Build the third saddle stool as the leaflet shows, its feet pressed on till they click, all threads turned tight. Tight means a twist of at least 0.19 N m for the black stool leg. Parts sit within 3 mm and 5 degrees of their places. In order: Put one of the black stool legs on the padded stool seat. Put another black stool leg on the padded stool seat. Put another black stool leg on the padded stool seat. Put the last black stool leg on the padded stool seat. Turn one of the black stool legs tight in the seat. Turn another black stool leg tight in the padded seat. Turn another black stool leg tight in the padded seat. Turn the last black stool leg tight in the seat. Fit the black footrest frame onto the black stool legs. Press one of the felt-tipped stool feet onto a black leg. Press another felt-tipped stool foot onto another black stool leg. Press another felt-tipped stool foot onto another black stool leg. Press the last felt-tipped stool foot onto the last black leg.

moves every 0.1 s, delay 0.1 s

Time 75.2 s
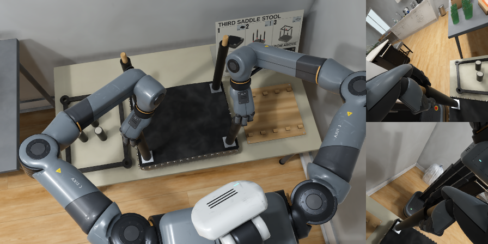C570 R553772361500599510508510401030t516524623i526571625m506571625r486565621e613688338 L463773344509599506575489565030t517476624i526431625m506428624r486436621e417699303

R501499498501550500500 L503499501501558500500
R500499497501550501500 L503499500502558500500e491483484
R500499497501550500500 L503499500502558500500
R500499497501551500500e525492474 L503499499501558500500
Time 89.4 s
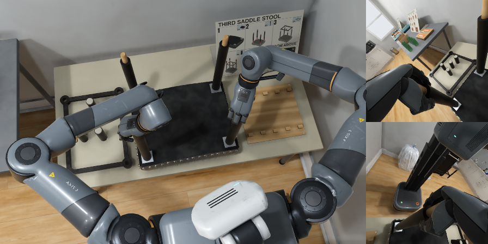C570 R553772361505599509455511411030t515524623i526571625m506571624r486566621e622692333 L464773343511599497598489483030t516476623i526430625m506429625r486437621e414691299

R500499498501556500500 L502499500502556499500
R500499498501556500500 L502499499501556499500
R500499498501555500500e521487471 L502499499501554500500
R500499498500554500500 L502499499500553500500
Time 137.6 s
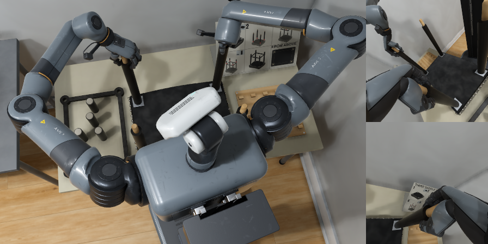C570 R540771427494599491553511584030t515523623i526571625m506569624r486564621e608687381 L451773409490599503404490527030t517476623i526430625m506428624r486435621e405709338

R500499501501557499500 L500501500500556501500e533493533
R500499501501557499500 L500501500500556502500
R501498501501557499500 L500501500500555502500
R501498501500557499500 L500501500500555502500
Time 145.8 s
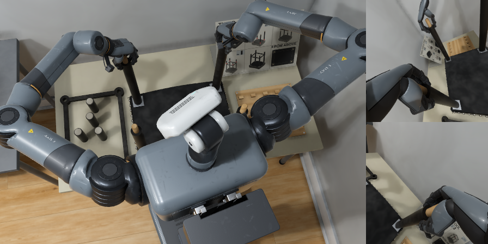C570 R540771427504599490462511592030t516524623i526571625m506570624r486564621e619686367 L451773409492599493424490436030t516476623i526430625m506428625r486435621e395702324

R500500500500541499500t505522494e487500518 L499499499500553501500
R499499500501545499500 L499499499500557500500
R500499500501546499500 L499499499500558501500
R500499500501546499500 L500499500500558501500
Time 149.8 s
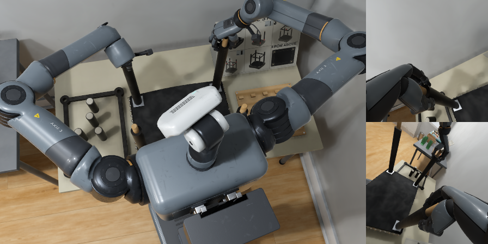C570 R541772428510599500401510507030t518524624i526571625m506569625r486564621e619694370 L452773410503600491534490406029t517476623i526431624m506428625r486435621e401686331

R500499497499509500500 L498498499500508500500
hold
hold
L499498499500505499500t496478494
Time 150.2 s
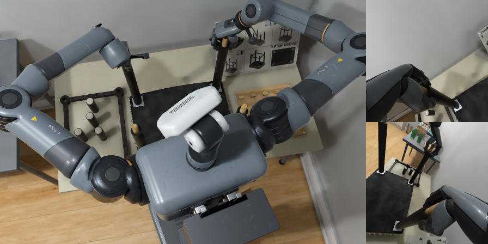C570 R541772428510600498403510520030t518524624i526571625m506570625r486564621e620693369 L452773409502600490523490403029t519476623i526431625m506429625r486435621e400687329

Rt503522494 L499498499500509499500
hold
L498498499500503500500
Lt495479493m500508497
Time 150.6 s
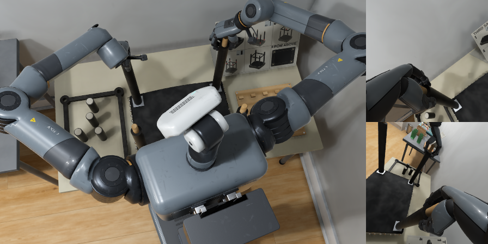C570 R541772427510600498403510520030t517524623i526571625m506570625r486564621e620693369 L452773409502599490515490402029t519475624i526431625m506428625r486435621e399687328

hold
L499499499
hold
Lt495479493i500511497m500510497
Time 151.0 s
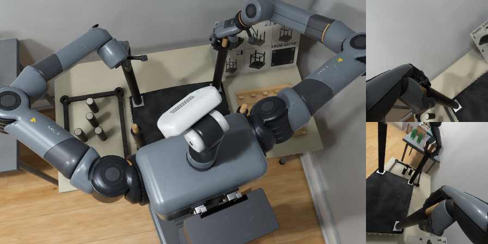C570 R541772427509600498403510520030t517524623i526571625m506570625r486564621e620693369 L452773409501600490514490402029t518475623i525432624m506428625r486435621e399687328

hold
Lt496483495i500509498m500509498
L497499499t499493498i500504499m500504499
Lt501500500i500499500m500499500
Lt500501500i500499500r500499500
Lt500501500i500498500m500498500r500497500
Lt500502500i500498500m500498500r500497500
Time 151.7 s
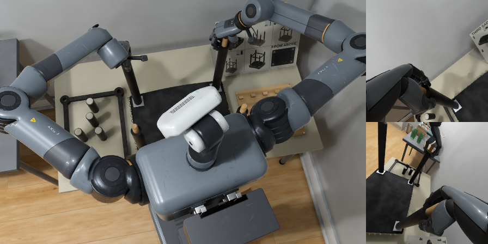C570 R541772427510600498403510520030t517524623i526571625m506570625r486564621e620693369 L452773409501600490514490401032t518477623i526430624m506426625r486435621e399687328

Lt500504500i500496500m500496500r499494500
Lt499509500i501491500m500494500r499489500
Lt499507500m500496500r499489500
Li500496500m500499500
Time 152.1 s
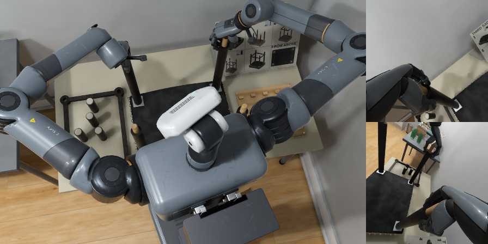C570 R541772427510600498403510520030t517524623i526571625m506570625r486564621e620693369 L452773409501599490514490402042t518482623i526425625m506422625r485428621e399687328

Lt500501500
L500499500500496500500
L499499500500491500500
L499499500500488500500
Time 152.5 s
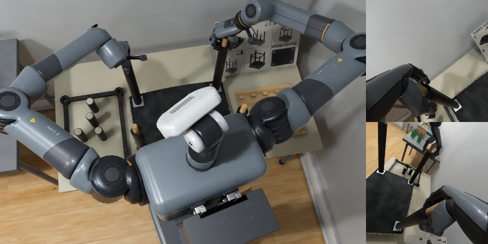C570 R541772427510600498403510520030t517524623i526571625m506570625r486564621e620693369 L452773409502599490518490402048t517486623i526421624m506420625r485421621e400687329

L500499500500488500500
L500499500500492500500
hold
hold
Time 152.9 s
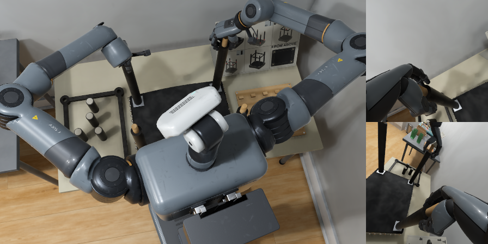C570 R541772427510600498403510520030t517524623i526571625m506570625r486564621e620693369 L451773410503599490532490406048t517486623i526421624m506420625r485421621e401687331

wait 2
L500499498
hold
L500500498
hold
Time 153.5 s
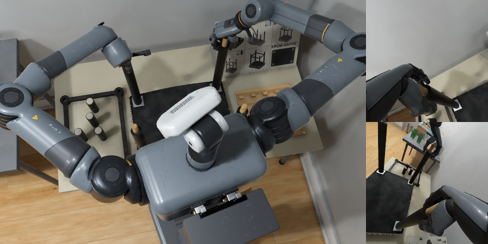C570 R541772427510600498403510520030t517524623i526571625m506570625r486564621e620693369 L451773410503599490532490406048t517486623i526421624m506421625r485421621e401687331

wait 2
Lt500495500i500504500m500505500r500504500
Li500505500r500505500
Lt500495500m500505500r500505500
Lt500496500i500505500m500506500r500505500
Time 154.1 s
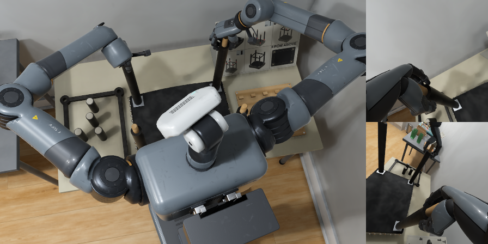C570 R541772427510600498403510520030t517524623i526571625m506570625r486564621e620693369 L451773409503599490532489406039t517481623i526425625m506425625r485425621e401687331

L500499499t500496500i500505500m500506500r500505500
Lt500496500i500504500m500506500r500505500
Lt500501500i500504500m500500499r500505500
Lt500497500i500501500m500502499r500505500
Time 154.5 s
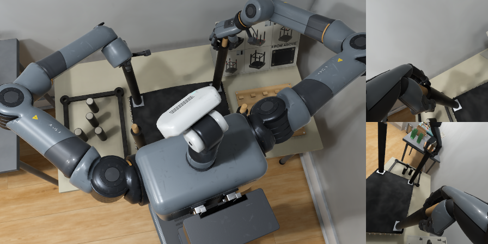C570 R541772427510600498403510520030t517524623i526571625m506570625r486564621e620693369 L451773410503599490532490406033t517479624i526430625m506429625r485431621e401687331

Lt501488498i500505499m500505499
Lt501483496i499508498m500507498
hold
Lt501484496i499510498m500508498r500502500
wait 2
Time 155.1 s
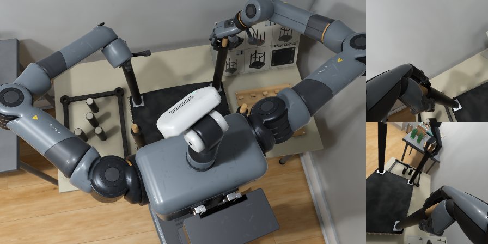C570 R541772427510600498403510520030t517524623i526571625m506570625r486564621e620693369 L451773410503599490532490406030t517477623i526431625m506429625r486436621e401687331

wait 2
L500499499500502500500
L500499499500507500500
L500499498500512500500
L500499498500514500500t501481495i499510497
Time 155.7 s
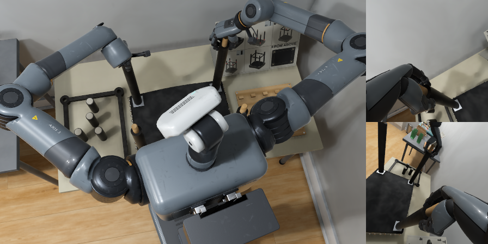C570 R541772427510600498403510520030t517524623i526571625m506570625r486564621e620693369 L451773410502599490525490404030t518477623i526431625m506430625r486437621e400687329

L500499499500512500500t500479495i499512497m500508498
L500499499500507499500t499477493i499514496m500509497
hold
Lt497478493
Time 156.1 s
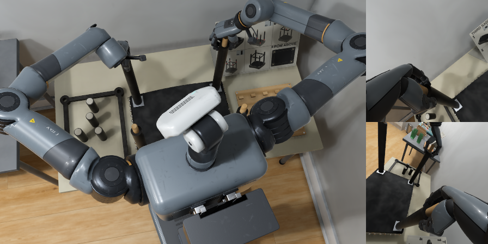C570 R541772427510600498403510520030t517524623i526571625m506570625r486564621e620693369 L451773409501599490512490401029t521476623i526430625m506430625r486437621e399687328

L501499499
hold
Lt496478493
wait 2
R500499499500500500500 Lt495478494
hold
L501499499
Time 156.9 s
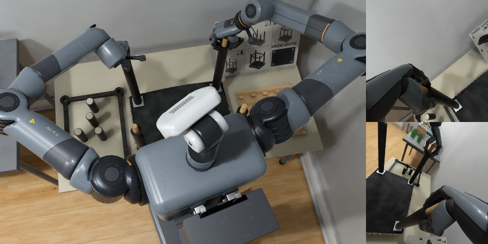C570 R541772428510600498403510520030t517524623i526571625m506570625r486564621e620693369 L451773409501599490513490401029t519476623i526430625m506430625r486437621e399688328

hold
hold
hold
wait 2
R500499498500497500500t504518495i499487497m500495499 Lt495478493
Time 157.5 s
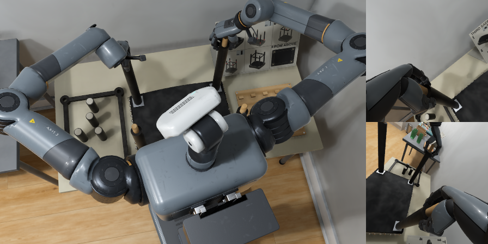C570 R541772428510600498403510520030t517524623i526571625m506570625r486564621e620693369 L451773409502599490513490401029t519476623i526431625m506430625r486437621e399688328

R500499497500490500500t501507499i500495499m500498500
R500499497500471499500t500499500i500501500m500501500
R500499497500452500500t500499500i500501500r500502500
R500499498499442500500t500498500i500501500m500501500r500503500
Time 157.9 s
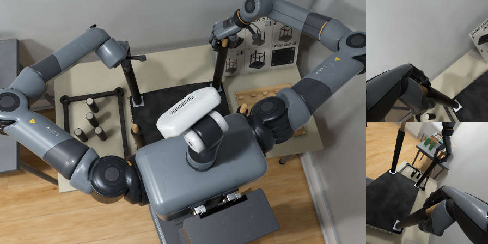C570 R541772427510599503402510480034t517522624i526573625m506572625r486565621e617697374 L452773409502599490513490401029t518476623i526431624m506430625r486437621e399688328

R501499499499440500500t500498500i500502500m500502500r500503500
R501499500499440500500t500495500i500505500m500504500r499506500
R501499500500441500500t500493500i500505500m500507500r499511500
R501499500500441500500t500495500m500504500r499510500e471503523
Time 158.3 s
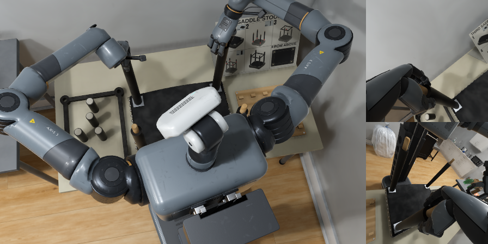C570 R541772427505599509445510417041t517519624i526576625m506575625r485570621e608703383 L452773409501599490513490401029t517476623i526431624m506430625r486437621e399688328

R501499501500441500500t500498500
R500499501500441500500
R501499500500441499500t500505500i500496500m500496500r500496500
R501499501500441499500t500506500i499494500m500494500r500495500
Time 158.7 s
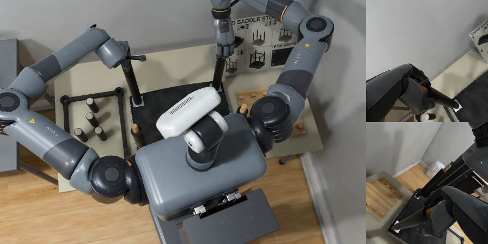C570 R541772427495599510539511408045t517516624i526578625m506577625r485577621e595703392 L452773409501599490513490401029t517476623i526431624m506430625r486437621e399688328

R500499501500441499500t500506500i499494500m500494500r500495500
R500500501500441500500t500505500i499493500m500494500r501494500e497486501
R501500501500441500500t500504500i499493500m500494500r501494500
R501499500500442500500t499500500i500497499m500498499r501494500
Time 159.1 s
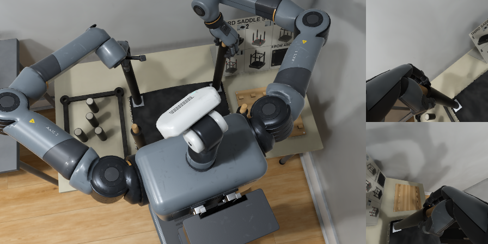C570 R541772428489599503595511472033t517521624i526571626m506571626r485570621e594698392 L451773409502599490513490401029t517476623i526431624m506430625r486437621e399687328

R500500500500445500500t500509498i500494498m500497498r501494500
R499500500500466500500t501519495i499490497m500495497
R500499500500488500500t502525493i499487497m500493498
hold
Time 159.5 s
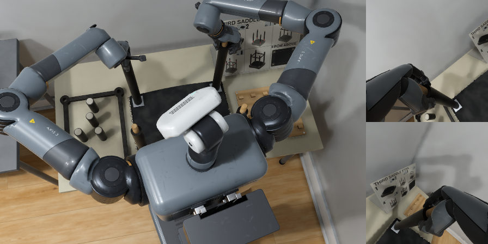C570 R540772428490599498596511525030t517523623i526570625m506570624r486564621e598695390 L452773409502599490513490401029t517476623i526431624m506430625r486437621e399687328

Ri499486496m500492498
R501499499500503500500 Lt495479494i499513497
R501499499500514500500
R500499499500525500500
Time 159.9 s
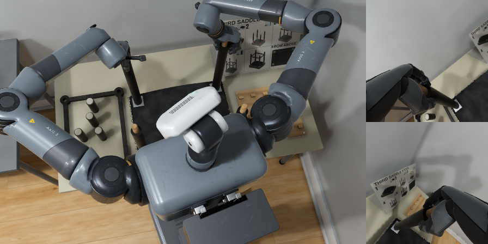C570 R540772428490599498597510521030t516523623i526569625m506570625r486564621e598695390 L452773409502599490513490401030t517476623i526430625m506430625r486437621e399687328

R500499499500531500500
R500499499500532500500
R500499499500532500500
R500498499501532500500e494503503
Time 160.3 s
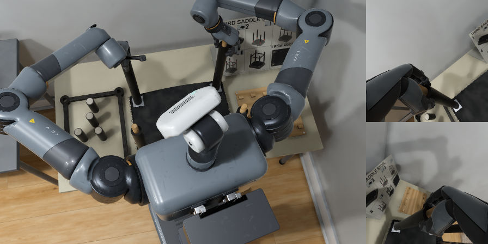C570 R541772428490599502596510475030t516523623i526569625m506570625r486564621e594698392 L452773409502599490513490401030t516476623i526431625m506430625r486437621e399687328

R500498499501532500500
R500498499500532500500
R500499499500532500500
R500498499501532500500t505523493 Lt498478493
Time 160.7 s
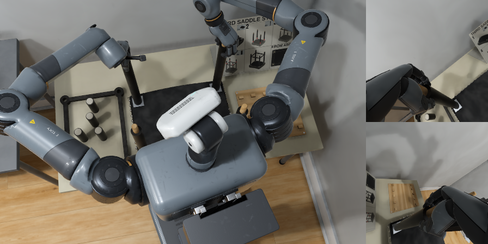C570 R541772428493599507569510429030t515523623i526569625m506570625r486564621e593701393 L452773409502599490513490401030t516477623i526431625m506430625r486437621e399688328

R500498499501531500500
R500498499500531500500
R500499499500532500500
R500499499501532500500
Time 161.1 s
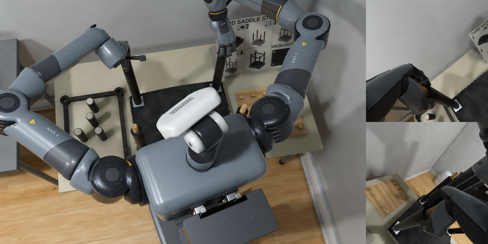C570 R541772427497600509528510405030t517524623i526570625m506570625r486564621e595704392 L452773409502599490513490401030t516476623i526431625m506430625r486437621e399688328

R500498499501532500500
R500498499501532500500
R500499499501532500500
R500499499501532500500
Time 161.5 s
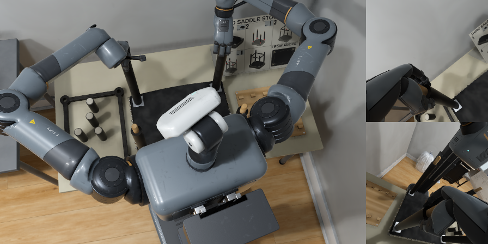C570 R541772427502599510481510402030t517524623i526570625m506570625r486564621e601705389 L452773409502599490513490401030t516476623i526431625m506430625r486437621e399688328

R500499499500531500500
R500499500500531500500
R500499499501532499500 Lt499478494
R500499499501532499500
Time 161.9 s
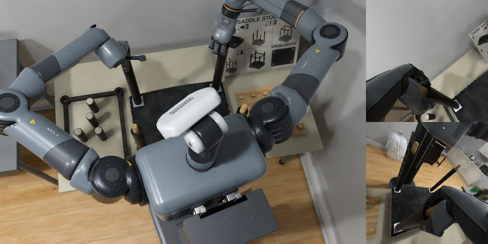C570 R541772427506600508443510419030t517524623i526570625m506570625r486564621e605704385 L452773409502599490513490401030t516476623i526431625m506430625r486437621e399688328

R500499500501532500500
R500499500501532500500
R500499499501532500500
R500500500500500500500 L500500500500500500500
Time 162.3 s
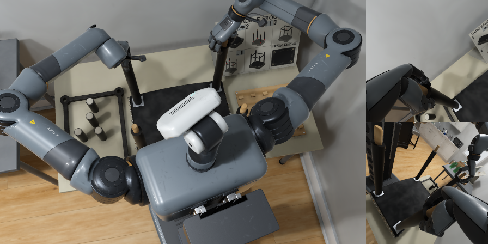C570 R541772427509599504409510460030t514524623i526569625m506571625r486564621e614700377 L452773409502599490512490401030t516476623i526431625m506430625r486437621e399688328

Rt508523494
L500500500
hold
hold
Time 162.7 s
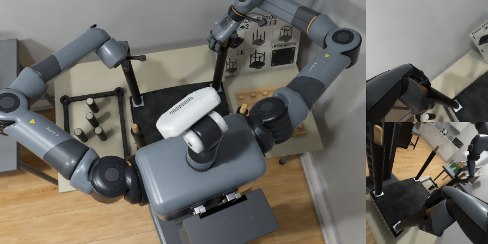C570 R541772427509600505414510449030t518524623i526570625m506570625r486564621e613702379 L451773409502600490513490401030t516476623i526431625m506430625r486437621e399688328

R500500499500501500500
R500499499500506500500
R500499499501511499500t503523493
R500499499501513499500
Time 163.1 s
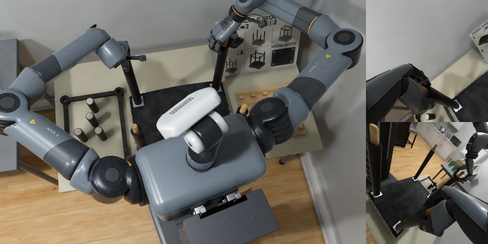C570 R541772427509599505411510456030t516524623i526570625m506570625r486564621e614701377 L452773409501600490513490401030t516476623i526431625m506430625r486437621e399688328

R500499500500513500500
R499499500500509500500
hold
Rt509523494m500490497 Lt500478494
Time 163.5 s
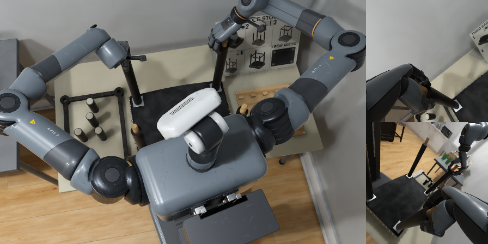C570 R541772427510599503406510467030t514524623i526569624m506571625r486564621e615700376 L452773409501600490513490401030t516476623i526431625m506430625r486437621e399688328

hold
Rt507518496i499490498m500493498 Lt500483496i499510497m500507498
Rt502506499i500497499m500498499 L500500500500500500500t500494499i500504499m500502499
R500500499500500500500t499500500i500501500m500501500r500501500 L501500499501499500500t500501500i500499500m500499500r500499500
R500500499t500499500i500501500m500501500r500502500 Lt500501500i500499500m500499500r500498500
R500497499t500499500i500502500m500502500r500503500 L500497500t500502500i500498500m500498500r500497500
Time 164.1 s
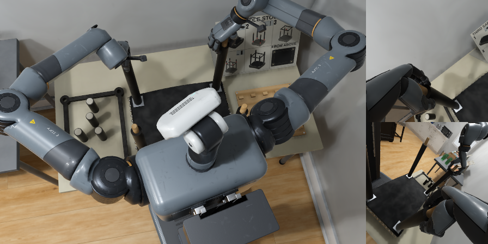C570 R541772427510599503406510467034t513521623i526570625m506572625r486565621e615700376 L452773409501600491514491401033t516478623i526429625m506428625r486436621e399688328

R500483500t500499500i500502500m500503500r500503500 L500484500t500502500i500498500m500498500r500497500
R500466500t501495500i501506500m500505500r499507500 L500467499t500506500i500495500m500495500r499493500
R500452498504500501500t502490500i501510500m500509500r499511500 L496454496t500509500i501491500m500492500r499489500
R499446496509500503500t503492500i501508500m500506500r499511500 L489454493499500499500r499488500
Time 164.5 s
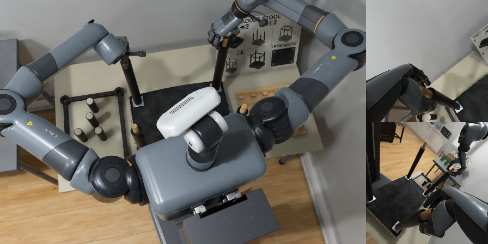C570 R541762427509599504406510467041t514518623i526575625m506576625r485570621e616697375 L451764409502600491514491401041t516482624i526425625m506424625r485430621e398685326

R494447492522498508500t502496500i500504500r499509500 L471478486497498495500t500504500m500496499r499491500
R489453488533496512500t502507500i500496500m500496500r500498500 L454506479493495491500i500499500
R482455485537495514500t501507500m500494500 L445521477488489483500
R476455484537495515500i500495500 L445525480484483476500t501495500i500503500m500503500r500503500
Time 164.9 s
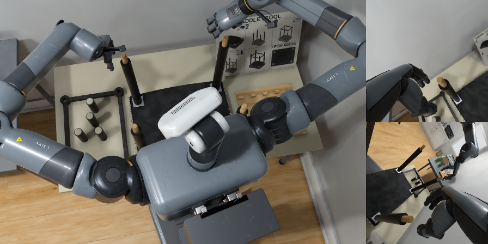C570 R537739424496591540406510467046t517516624i526578625m506579625r485577621e623685360 L438757402512598484518482403052t516488624i527419625m506419624r484419621e393683313

R471457486536494516500t500503500i500499500m500499500e506481454 L447528483483479473500t501494500i500505500m500505500r500505500
R467462488533494516500t500509499i500495500m500498499e506496469 L451528485484478475500i500505500
R469472491526494513500t500501500i500499500 L461523489487480481500t500496500i500504500m500505500r500504500
R472482493519495510500t500506499i500495499m500496499 L470518491490483486500t500495500i500503500m500501500
